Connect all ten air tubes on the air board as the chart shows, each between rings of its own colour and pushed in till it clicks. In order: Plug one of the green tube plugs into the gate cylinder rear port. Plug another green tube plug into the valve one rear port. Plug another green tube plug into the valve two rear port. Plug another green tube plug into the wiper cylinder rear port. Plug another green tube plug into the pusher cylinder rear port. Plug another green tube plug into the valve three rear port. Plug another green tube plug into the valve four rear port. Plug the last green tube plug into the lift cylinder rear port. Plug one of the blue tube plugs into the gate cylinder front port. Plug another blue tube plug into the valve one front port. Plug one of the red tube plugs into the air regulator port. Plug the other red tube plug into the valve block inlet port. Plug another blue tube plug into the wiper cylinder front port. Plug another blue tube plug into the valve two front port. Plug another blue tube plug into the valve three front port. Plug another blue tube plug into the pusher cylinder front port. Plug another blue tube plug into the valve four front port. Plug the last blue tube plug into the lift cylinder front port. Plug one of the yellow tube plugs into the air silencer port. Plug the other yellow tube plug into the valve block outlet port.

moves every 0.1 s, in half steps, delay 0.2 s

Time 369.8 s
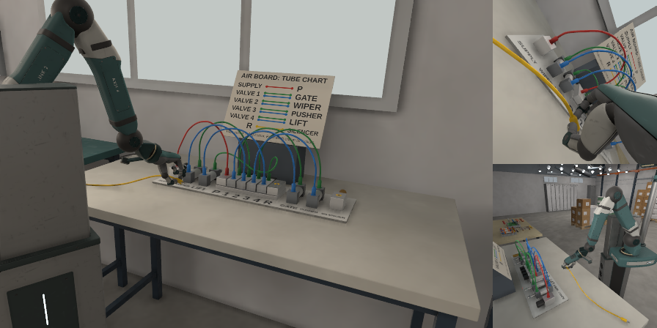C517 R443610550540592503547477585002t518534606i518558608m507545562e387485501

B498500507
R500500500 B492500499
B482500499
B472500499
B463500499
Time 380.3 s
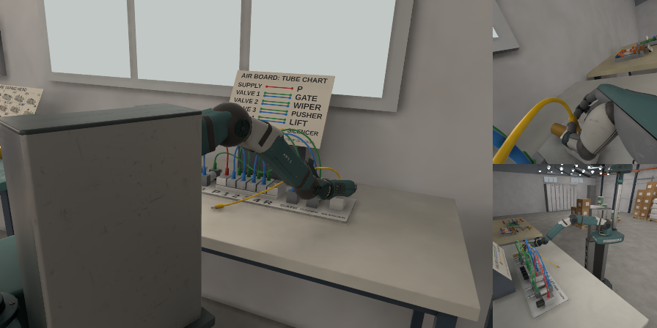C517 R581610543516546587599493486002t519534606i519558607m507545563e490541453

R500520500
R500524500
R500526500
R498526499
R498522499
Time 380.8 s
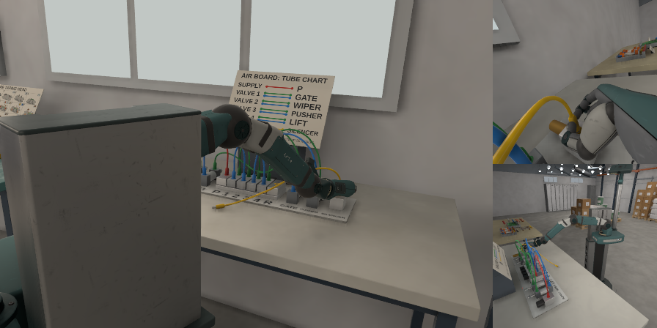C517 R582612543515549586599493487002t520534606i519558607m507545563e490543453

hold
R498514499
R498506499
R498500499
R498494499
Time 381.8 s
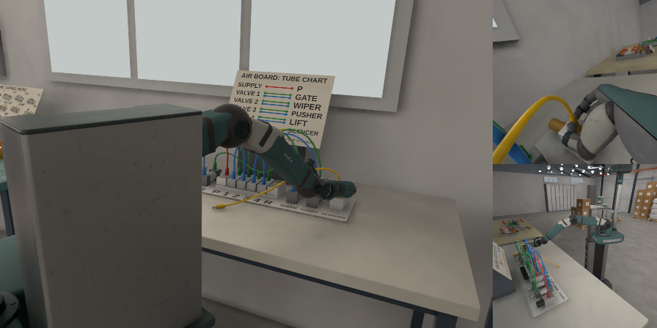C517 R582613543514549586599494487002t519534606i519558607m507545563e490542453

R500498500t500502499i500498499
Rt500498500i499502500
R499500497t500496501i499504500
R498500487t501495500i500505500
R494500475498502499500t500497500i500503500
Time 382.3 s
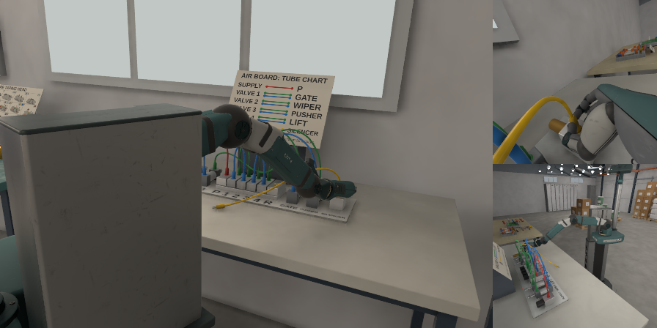C517 R582612543514549586599493487004t519533607i518559608m507545563e490542453

R490492466t500499499i500503500m500499503
R486482461500502500500t499501500m500499506
R478476459500502500500m500500506
R468474455499502502500m500500506
R456472448499502502500m500500505
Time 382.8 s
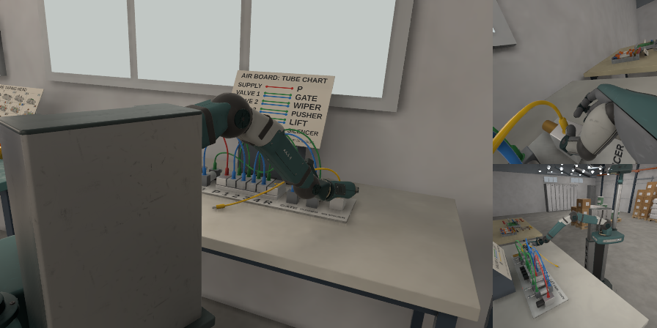C517 R579609534517549585599492485009t518529607i518564608m507544568e489531449

R444466445501502503500m500499504
R427454463498500515500
R412444487495498527500
R400446503492498537500m500500501
R394458509490500543500
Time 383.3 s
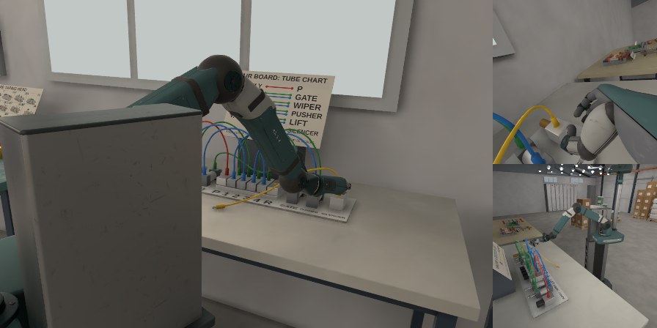C517 R564600523514551585599500484009t518530607i518564608m507543573e480509443

R391484511488500544500
R390510513486500543500
R404520512486500536500
R428520508488500528500
R457514505492500516500
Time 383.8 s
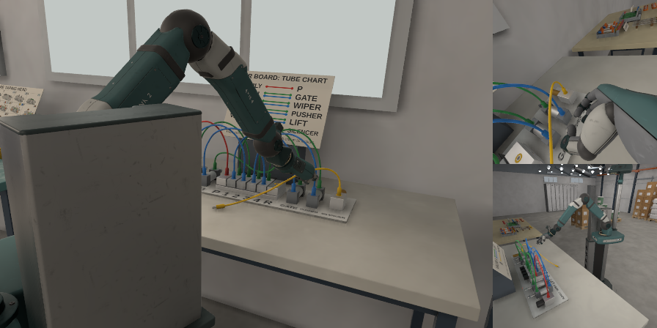C517 R534595524492561579591536481009t518530607i518564608m507543574e466495440

hold
hold
hold
hold
hold
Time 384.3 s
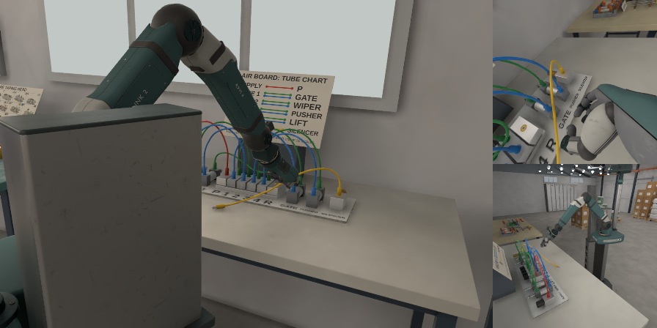C517 R528597525488563577588542479009t518530607i518564608m507543574e464494441

B501500496
B505500485
B511500468
R500500500 B516499453
R500500500500500500500 B520499441
R501500498 B522499435
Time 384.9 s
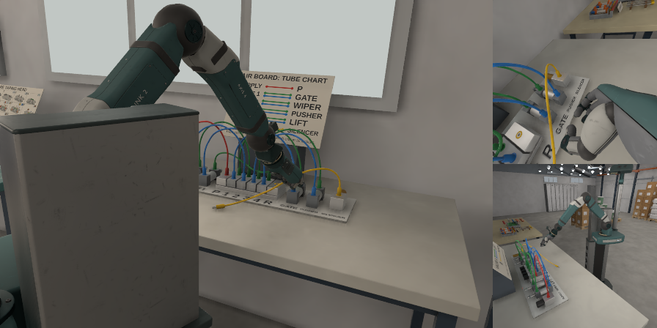C517 R535597521493563577587542474009t518530607i518564608m507543574e466494441

B523499432
B523499433
B521499439
B517499449
B513499463
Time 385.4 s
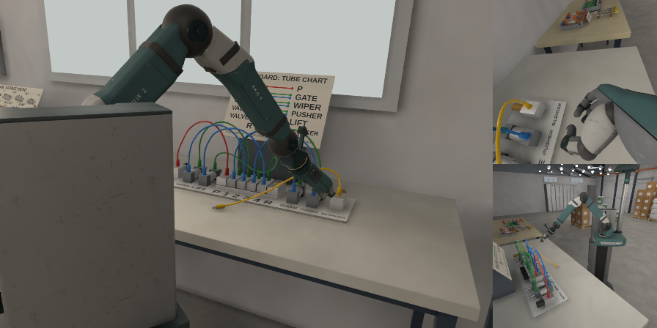C517 R557597502512563577578542453009t518530607i518564608m507543574e471494442

B507500480
R500500500
R500500500
hold
hold
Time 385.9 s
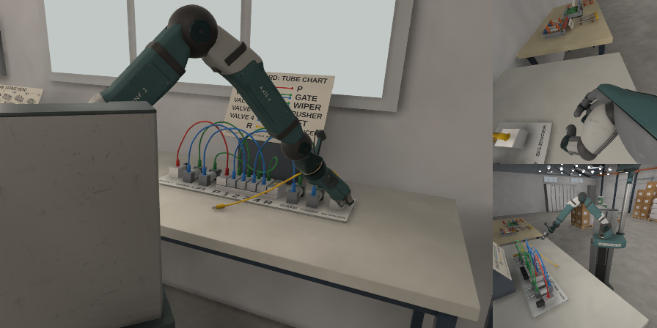C517 R564597494520563575573542446009t518530607i518564608m507543574e472494442

hold
hold
R475510511499502513500
R446522524497506528500
R421528530494508541500
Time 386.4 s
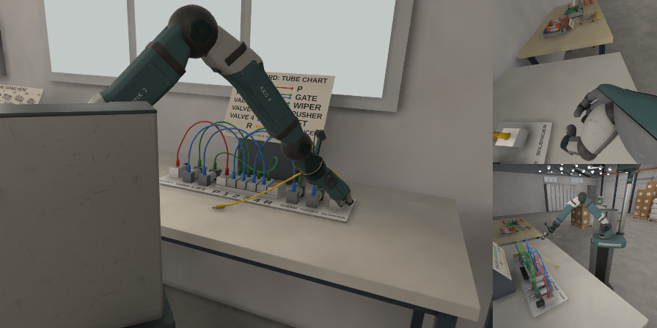C517 R562598495517564575571545446009t518530607i518564608m507543574e472494442

R403532533490512548500
R394528532485514552500
R390522532481514551500
R390518539475514550500
R393514550470512550500
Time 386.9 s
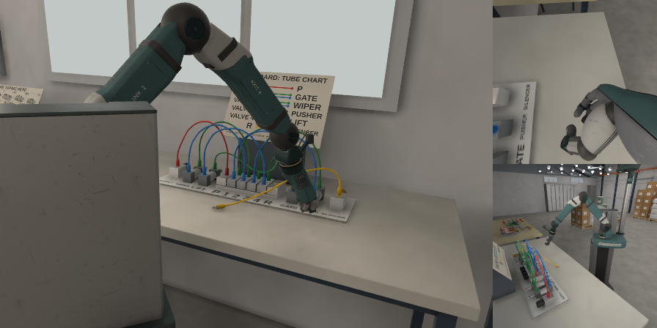C517 R536606503496574567540563433009t518530607i518564608m507543574e467493448

R398510565463510546500
R405508573459508541500
R412504580459506534500
R416502585457502528500
R414504581455500524500
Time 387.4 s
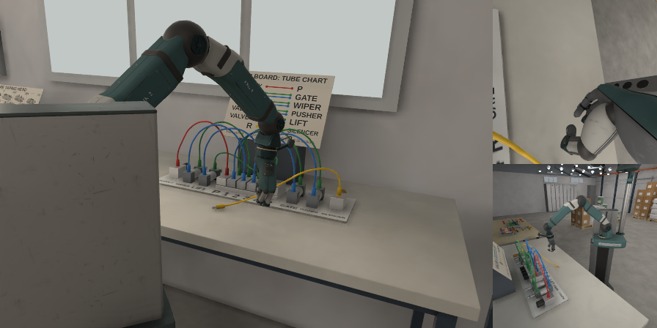C517 R505609521469587539508543410009t518530607i518564608m507543574e465503466

R412508573454500519500
R418522558454500514500
R430536542457500509500
R460544520471502506500
R489544503485502502500
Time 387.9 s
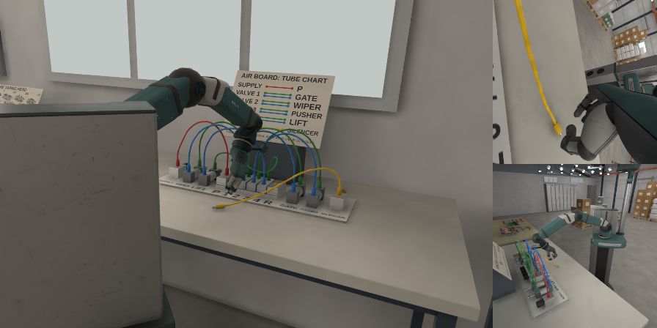C517 R484613536458590505504507400009t518530607i518564608m507543574e460532489

R503528495495502501500
hold
hold
hold
R496516491
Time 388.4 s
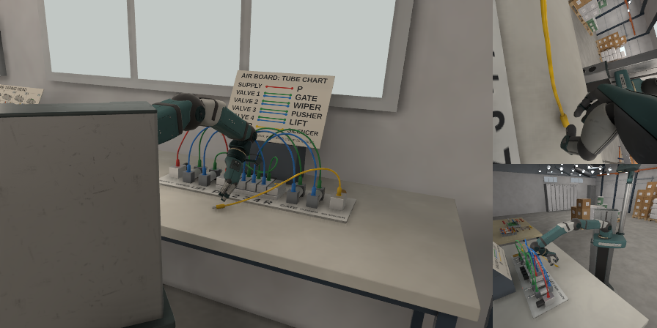C517 R482619536457590499502500400009t518530607i518564608m507543574e461541491

R491532483499498502500
R494534487
R496530495
R498520499
hold
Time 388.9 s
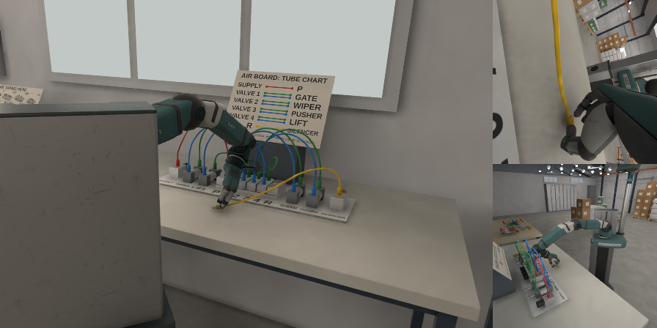C517 R481627534456590499503500400009t518530607i518564608m507543574e461542491

hold
hold
Rt500505499i500495500
hold
Ri500495500
Rt500502500i501495500
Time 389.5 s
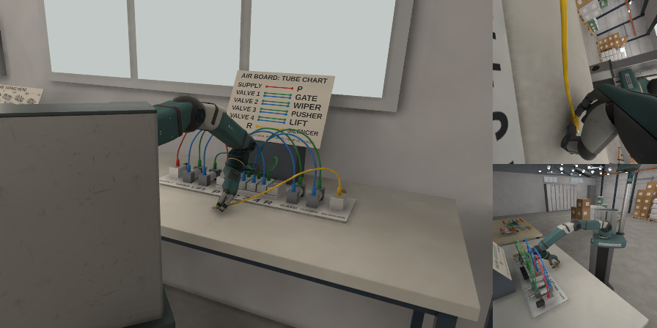C517 R481627534456590499503500400003t518533606i518561608m507543574e461542491

Rt500503498i501494497m500500499
Rt501510494i502489493m500500497
Rt502516490i503485489
Ri503486490m500500497
Rt502518491i504483490m500500497
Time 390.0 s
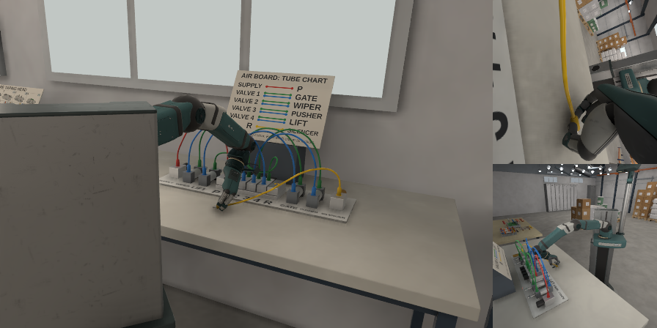C517 R481627534456590499503500400002t518534606i519558607m507544572e461542491

Rm500500497
Rm500500497
Rm500500497
hold
Ri504483489m500500497
R500492500
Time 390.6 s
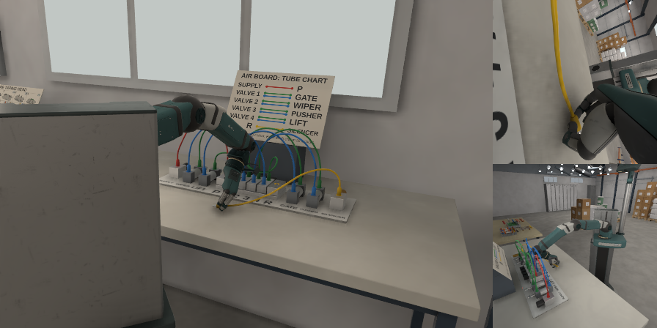C517 R481627534456590499503500400001t519535606i518558608m507544566e461542491

R500480500
R506472501507498500500m500501498
R514470504517496499500
R522476506523494497500
R525488508528492496500
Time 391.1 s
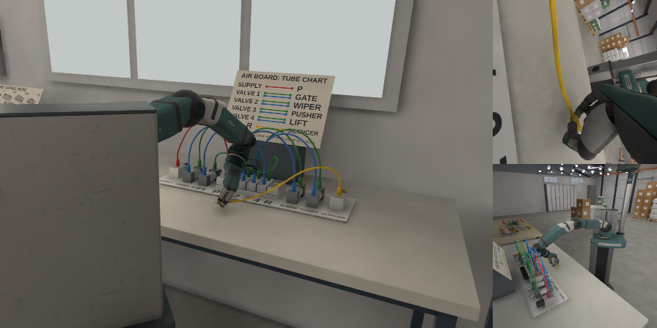C517 R483621535456590505505508400001t519535606i518558608m507545563e461536490

R529496510532488494500
R530496509535488493500
R532494505537486489500
R534492506538486488500
R535488504537484485500
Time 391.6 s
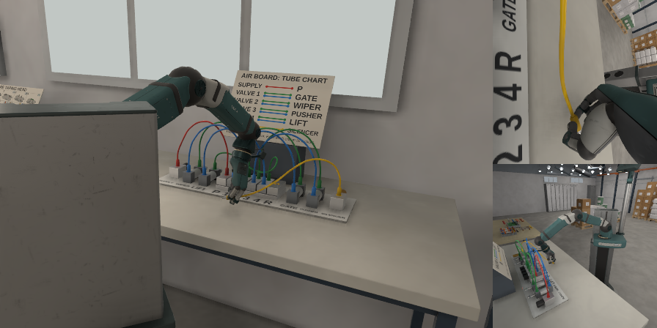C517 R491620537460588526516535408001t519535606i518558608m507545563e462521483

R537484501539482482500
R537476497542480476500
R538468490543478472500
R533466487537480473500
R527470486529484475500
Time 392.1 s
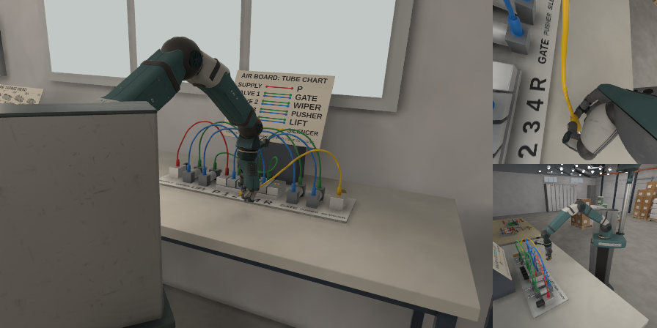C517 R502615538469580551541560431001t519535606i518558608m507545563e460504471

R517478491519490484500
R508490495507496492500
hold
R500502500500500500500
R500500500
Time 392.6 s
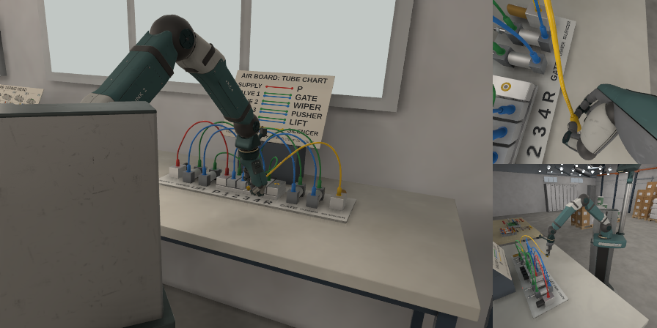C517 R506610536474575560554563444001t519535606i518558608m507545563e458497465

hold
B496500503
B485500512
B470499524
R500498496 B457499536
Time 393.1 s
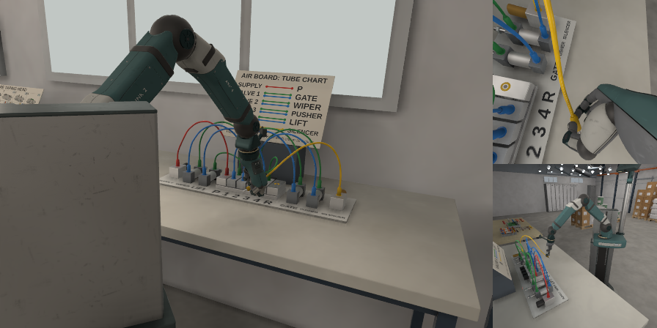C517 R505610534473576560555563445001t519535606i518558608m507545563e458497463

R499498497 B448498543
B443497547
B442497546
B447498540
B455498534
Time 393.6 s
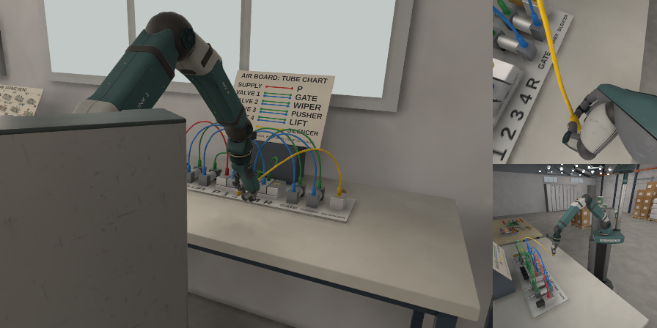C517 R496610519463575555563563455001t519535606i518558608m507545563e461497442

B468499525
B482499513
R501502503
hold
R500500500
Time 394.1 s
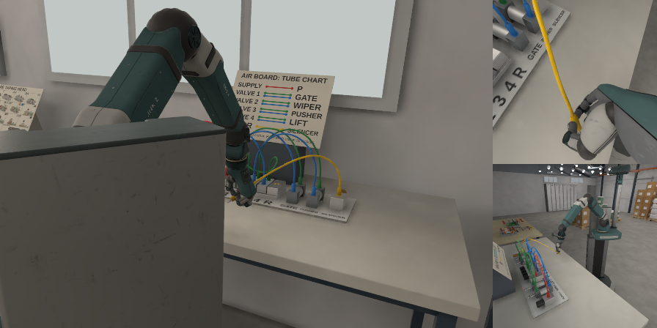C517 R493610512460575552566563459001t519535606i518558608m507545563e464497431

hold
hold
hold
R501498503501498498500 B500500500
R510488511509490493500
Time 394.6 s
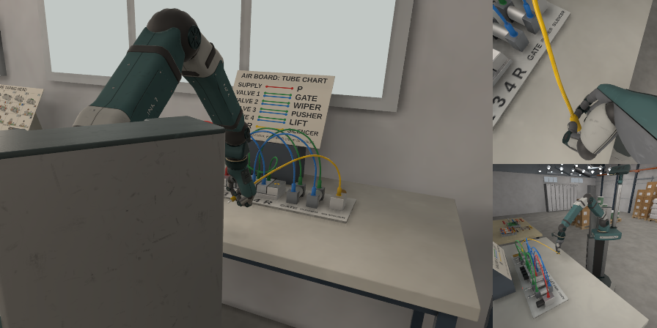C517 R493610512460575552566563459001t519535606i518558608m507545563e464497431

R519478523518482485500
R528466535528474477500
R532460545532470470500
R537458548532468466500
R537462550532470463500
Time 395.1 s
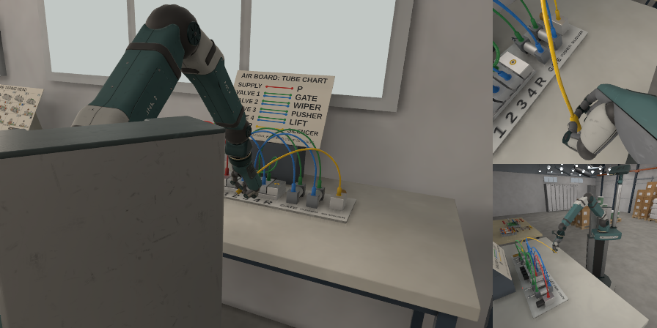C517 R499603520461571558581557484001t519535606i518558608m507545563e464495429

R540466554531472460500
R544472559530474457500
R550480565530476455500t500516491i504483488
R553488574527478455500
R554502584521484461500
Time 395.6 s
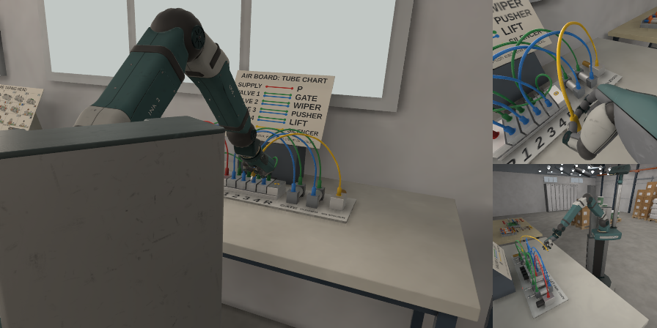C517 R512594538472567569596517523001t519535606i518558608m507545563e467499432

R554518589515490472500
R550530584509496485500
R545536576
R538538565
R531538554t502517490i504482489
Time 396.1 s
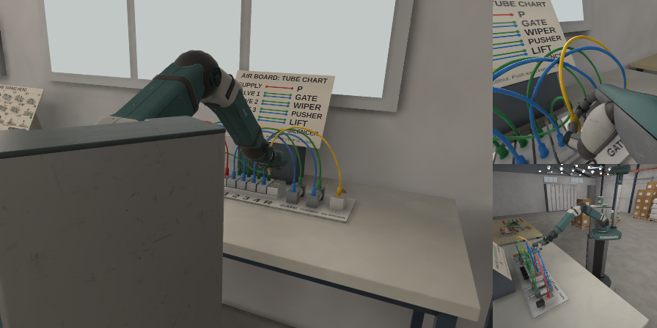C517 R524599559478565573595498530001t518535606i518558608m507545563e475519445

R523534539
R517526526
hold
R503504502
hold
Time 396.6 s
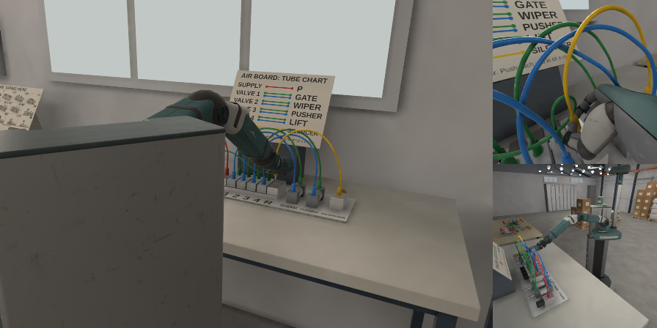C517 R529607569478565573595498530001t519535606i518558608m507545563e477535450

R502500501500500500500
hold
hold
hold
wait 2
R497502501
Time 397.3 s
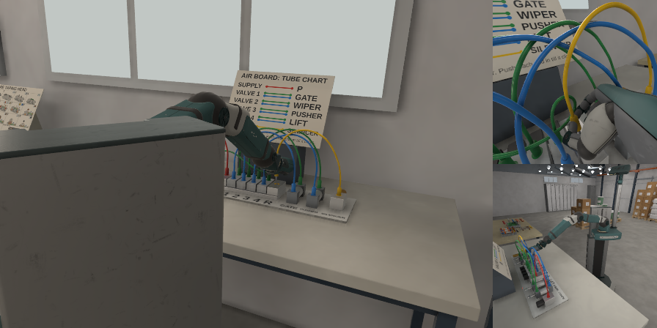C517 R529606569478565573595498530001t519535606i518558608m507545563e478536450

hold
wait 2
R503506499
R504512498
R505514496
R502514497
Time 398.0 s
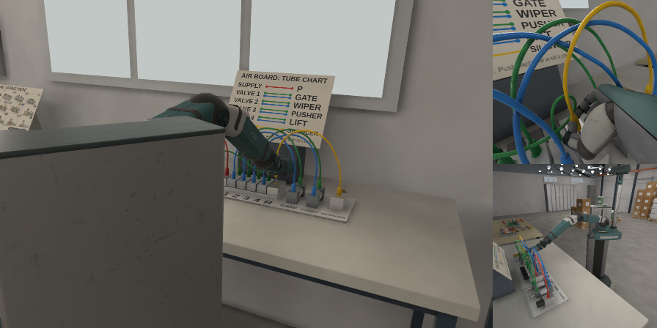C517 R530608568478565573595498530001t519535606i518558608m507545563e478537450

R501514498500500500500
R500512500
hold
hold
hold
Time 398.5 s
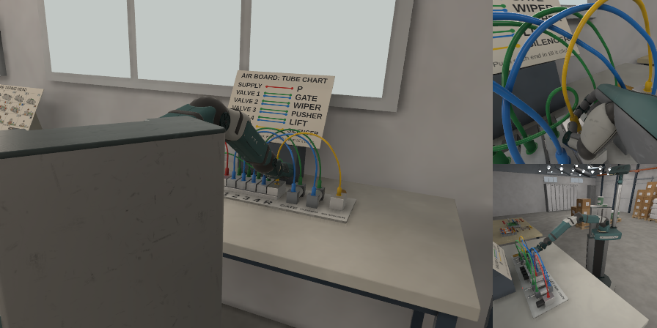C517 R530610568479564573595498530001t519535606i518558608m507545563e478538450

hold
hold
R500506496497498498500
R502506489491496495500
R503506488485492491500
R502506489481488489500
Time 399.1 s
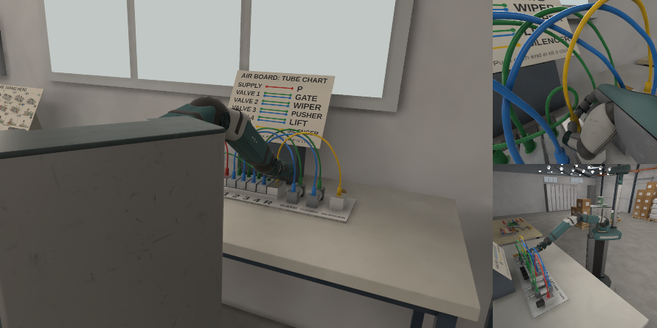C517 R530611567479568570595496532001t520535606i518558608m507545563e478537450

R500506493479486488500
R499504495479486488500
R499504495486490492500
hold
hold
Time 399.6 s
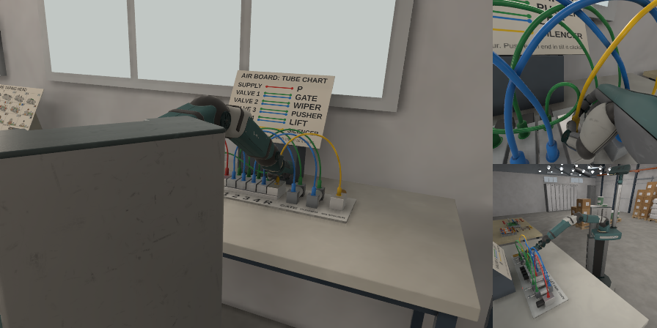C517 R531612566480579558590492542001t521535606i518558609m507545563e479538450

hold
hold
R496504502497498498500
R494506506497496498500
R494506506
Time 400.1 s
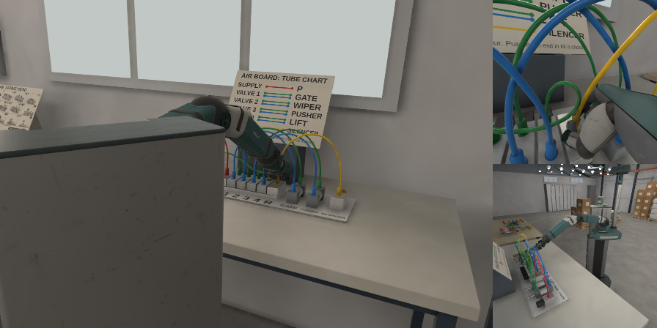C517 R531612566480580557590492543001t521536606i518558608m507545563e479538450

R496506502498498499500
Rt499516491i504483489
Ri503487492
R500502496
Rt500514492
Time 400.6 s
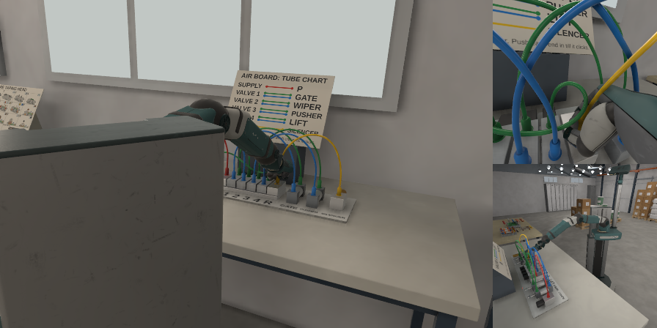C517 R530612567480581556589491544000t521541604i519552606m507545563e478539450

R494496480t499511494i502489493m500500501
R487482452499502502500t498502498i500499497m500500502
R475468417t497491501i499509500m500499506
R464460381499504502500t498487503i499507497m500497509
R463466352499506502500t499487505i499497493m500498508
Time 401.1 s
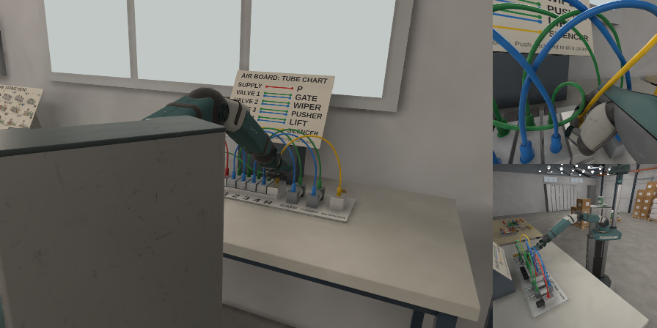C517 R524607559480581555589491545001t518539604i519565612m507544567e476527447

R460464369t500494501i499500496m499501506
R449486387499502502500i500501499
R444490387499502502500i500500501
R446492381499502502500
R447500382
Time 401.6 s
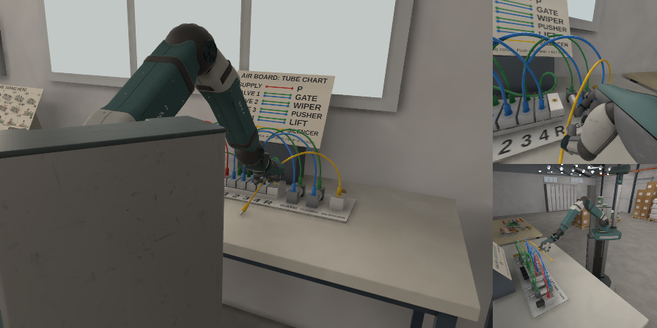C517 R513601523482580557591491541009t518530606i518565607m506544574e470499431

R447506386497502501500
R446508384499502502500
R452506394499504502500
R460504415
R474504447
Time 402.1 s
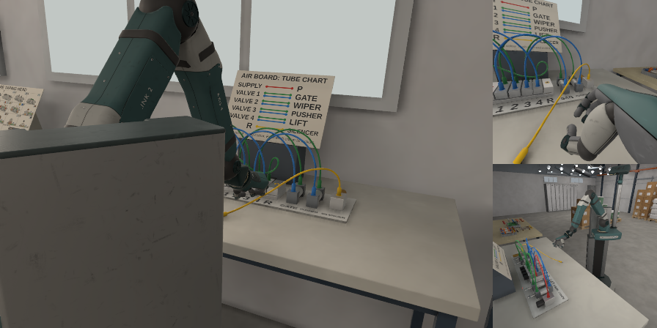C517 R500603493483580557592492538009t518530606i518565608m506544574e464487417

R488502477
hold
hold
hold
hold
